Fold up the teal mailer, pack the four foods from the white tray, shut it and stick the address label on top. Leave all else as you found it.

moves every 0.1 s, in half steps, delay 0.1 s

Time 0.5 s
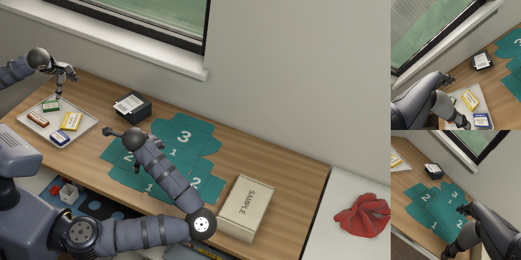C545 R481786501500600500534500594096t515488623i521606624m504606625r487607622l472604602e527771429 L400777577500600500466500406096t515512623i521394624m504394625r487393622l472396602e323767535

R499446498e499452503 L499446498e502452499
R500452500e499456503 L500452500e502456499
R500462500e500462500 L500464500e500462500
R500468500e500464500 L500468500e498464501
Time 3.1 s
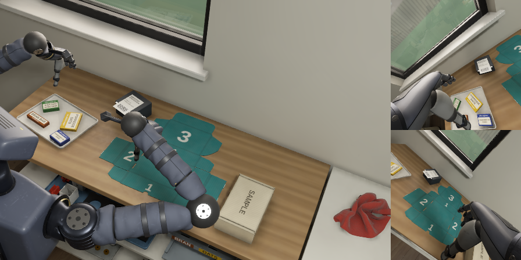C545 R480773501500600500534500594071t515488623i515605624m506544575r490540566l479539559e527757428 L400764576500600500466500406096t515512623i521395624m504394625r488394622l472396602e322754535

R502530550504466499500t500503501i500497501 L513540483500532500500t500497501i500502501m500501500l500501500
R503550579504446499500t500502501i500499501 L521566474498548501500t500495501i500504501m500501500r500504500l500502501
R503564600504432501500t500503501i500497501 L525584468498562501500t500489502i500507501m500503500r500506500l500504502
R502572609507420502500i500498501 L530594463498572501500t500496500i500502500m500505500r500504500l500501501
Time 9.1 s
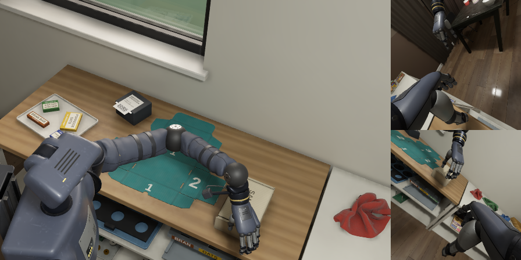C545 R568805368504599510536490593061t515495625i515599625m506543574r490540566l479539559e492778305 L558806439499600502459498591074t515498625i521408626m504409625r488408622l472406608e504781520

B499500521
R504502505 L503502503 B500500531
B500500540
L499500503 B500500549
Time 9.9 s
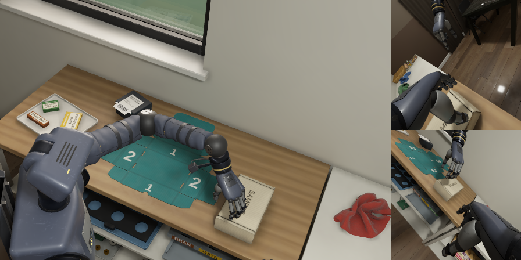C545 R576805410501599510510490599061t515495625i515599625m506543574r490540566l479539559e519778329 L547805475499600501437498577074t515498625i521408626m504409625r488408622l472406608e474781540

R499498503 B500500578
B500500580
B500500582
B500500583
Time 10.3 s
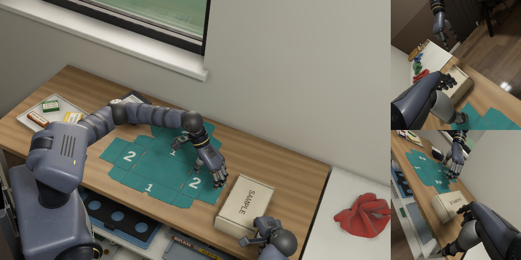C545 R574804447499599510486490598061t515495625i515599625m506543574r490540566l479539559e538778356 L530805504499600501420498560074t515498625i521408626m504409625r488408622l472406608e444781550

R500500500 B500500583
B500500581
B500500578
B500500575
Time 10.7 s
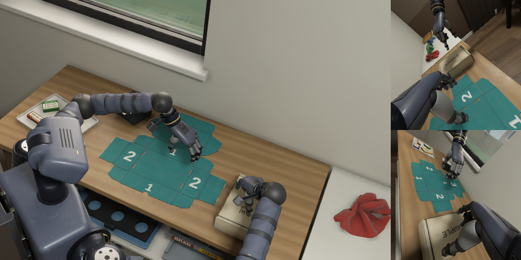C545 R562804484496599510463490592061t515495625i515599625m506543574r490540566l479539559e549778387 L507806529499600501408498539074t515498625i521408626m504409625r488408622l472406608e412781552

B500500570
B500500564
B500500557
B500500549
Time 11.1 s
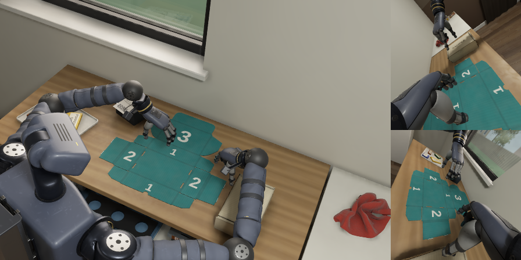C545 R547804511494599509446490583061t515495625i515599625m506543574r490540566l479539559e553778413 L484806544499600500402498521074t515498625i521409626m504409625r488408622l472406608e386781549

R501500497 L501500497 B500500541
B500500532
R501500497 B500500524
R501500497 B500500514
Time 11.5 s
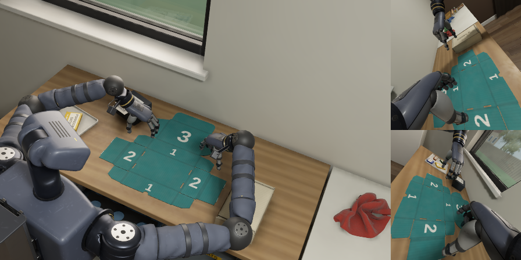C545 R537804524494599508437490577061t515495625i515599625m506543574r490540566l479539559e553778427 L471806550499600500401498511074t515498625i521408626m504409625r488408622l472406608e373781545

R503500497500502500500 L504500499
hold
hold
hold
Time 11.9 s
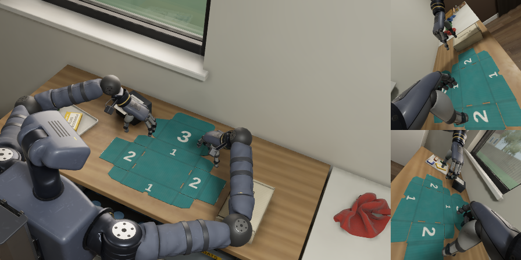C545 R536805524494599508437490577061t515495625i515599625m506543574r490540566l479539559e553778428 L470806550498600500401498510074t515498625i521408626m504409625r488408622l472406608e373781545

L498498501
hold
hold
hold
R501506508500494500500i500499500 L515524501500510500500
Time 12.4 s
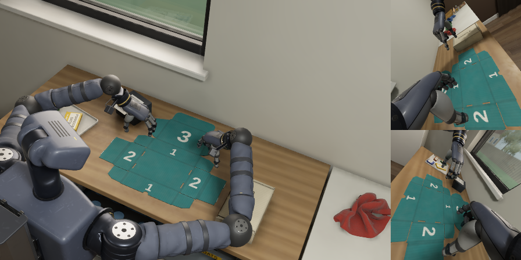C545 R536805524494599508437490577061t515495625i515599625m506543574r490540566l479539559e553778427 L470805550498600500401498510074t515498625i521408626m504409625r488408622l472406608e373781545

R499512517500488500500t500508501i500491502m500500499r500500499l500500499 L530552503500520500500
R500520525501484502500t500502500i500497500m500500501r500500501l500499500 L543578503500526500500
R502522531501480502500t500506501i500493501m500500499r500500499 L546590506500526500500
R501524534503476501500t500518501i501481501m500500497r500501498l501500498 L542596505500520500500
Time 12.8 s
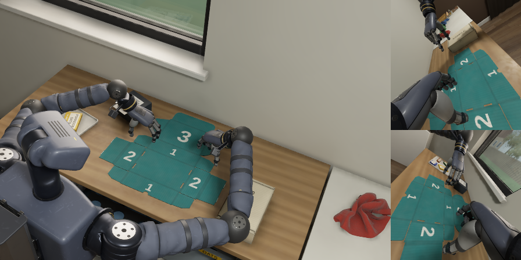C545 R537808528492599508431489571054t515499625i515594626m506543574r490540566l478539559e550779435 L477817551498600500403498524074t515498625i521408626m504409625r488408622l472406608e381788543

R501524535503476501500t500501499i500499499m500500501r500500501l501500500 L533594506500512500500
R501528535501476502500m500500501r500500501 L523588507502506499500
R501526535501474502500t499494498i499506496m500500502 L515580508e517530488
R501524534502476499500t500501497 L508566504e508522491
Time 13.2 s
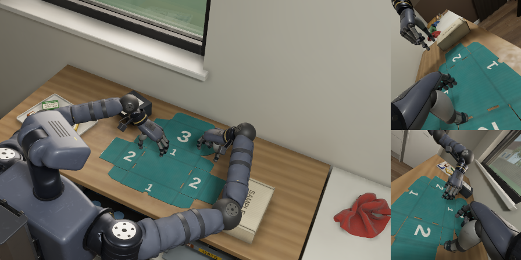C545 R537813536489599507419487557049t515503625i515590626m506543574r490540566l479539559e544780448 L484837552498600501405498532074t515498625i521408626m504409625r488408622l472406608e388796540

R501522529502480499500t500510500i500490500m500500499r500500499l500501499 L503550501
R501518523500484500500t500500499i500498497m500501500r500500501l500501500 L500532500
R502514518500488500500t500500496m500500501r500500501l500500501 L497536499i500499500m499498501
R504510513500494500500t501509500i501493500m500500499r500500499l500500499 L498536501m499497501
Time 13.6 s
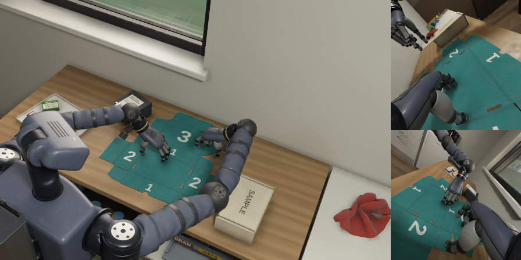C545 R536817541488599506412486545042t515507623i515584622m506544574r490540566l479539559e535777461 L485843553501600501405500532073t515498625i521409625m504410625r488408622l472406608e388798539

Rt500499499i500502499m500499500r499500500l500499500 L496536501i501498500
Rt497498498r499500500 Lt500499500i501497500m499495501
Rm500500501r500500501l500500501
Li501496500m499494501
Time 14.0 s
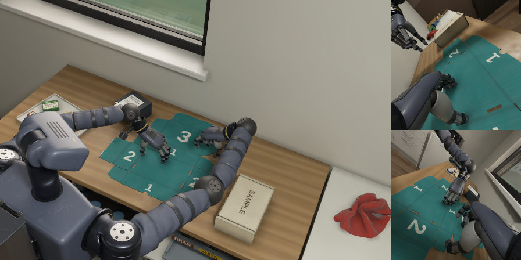C545 R537817542488599506411486543041t514508621i515586621m506543574r489540566l479539559e534777462 L485843553501600501405501532073t515499624i521410625m504411625r488408622l472406608e388798539

Rt500499499
R501512504t502502499i500498500 L496532501t500499500i501496500m499493501
R498524501t503509499i501492500m500500498r500500498l501500499 L498522501
R493536498500502500500t502503494i500497494m500500499r500500499l501500500 L491518499500502506500i501496500m499493501
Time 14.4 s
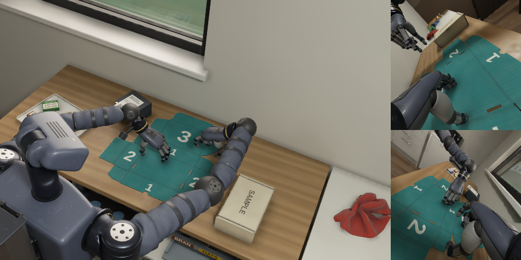C545 R536819542488599506411486543041t514508619i515585621m506543575r490540566l478539560e535778461 L485843553501600501405500532073t515498624i521409625m504410625r488408622l472406608e388798539

R488544496500504500500t501508499i500492499m500500499r500500499l500500499 L477516495500504506500i501496500m499493501
R483550493500506500500t499496498i499503496m500500501r500500501l500500501 L459516490500506506500
R479552494501506502500t500500495i500500495 L441516486499510504500i500501500
R479552494501506502500t500505499i501495499m500500499r500500499l500500499 L439518486499510504500t502506500i500503500m502500502
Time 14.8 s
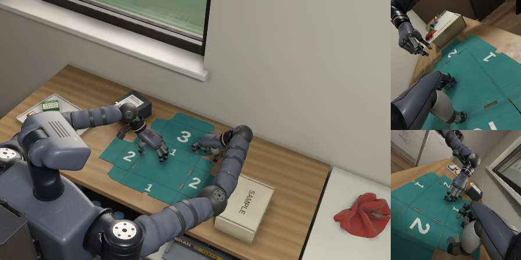C545 R534828540488599507412486546034t515513616i515580616m506543574r490540566l479539560e538786455 L480843552500600501406500535073t514492624i522405625m502403625r488408622l472406608e381798540

R479550494500506500500t500499498i500500496m500500501r500501500l501500500e510526478 L453518490497508505500t502508500m502502502
R484544495t501502493i501499493m500500501r500500501 L471524495t502510499m502503501
R488536496500502500500i500501493m500500501r500500501l500500501 L482534497t502511499m503505501
R491524499500502500500t500502495i500499497 L489538497t502513499m503506501
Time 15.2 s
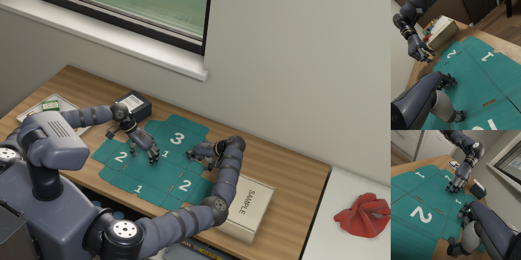C545 R530838539488599507414486549030t516515610i516578609m506543575r490540566l479539560e539791451 L474843550501600501408501539072t514492624i522408625m502402625r488408622l472406608e377799540

R496512501t500504500i501495498m500500498r500500498l500500499 L487538498t502513499m503507501
Rt500509498i501490497m500500497r500500497l501500497 Lt503514499m503507501
Rt500500499i500501500m500500501r500500501l501500500 Lt503514499m504507501
Rm500500501r500500501l500500501 Lt503514499i499500500m504508501
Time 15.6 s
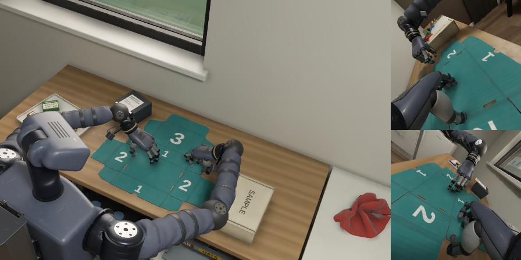C545 R529840538488599508414486550020t516522606i517571606m506543573r490540564l479539558e539792450 L474843550501600502408501539073t514494624i521408625m503405625r488408622l472406608e377799540

Ri499505502 Lt504515499
Lt504515499m502506501
R498502507 Lt504515498m501505501
hold
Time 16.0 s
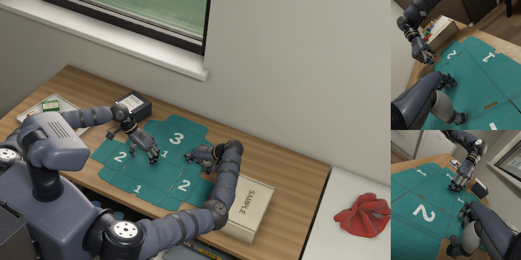C545 R529840538488599508414486550027t516517606i516577608m506543574r490540566l479539559e539792451 L474843550501600501408500540073t515497625i521409625m505410625r488408622l472406608e377799540

hold
R500502506 Lt504513498
Li500498500m500502502
R499502504 Lt504512498
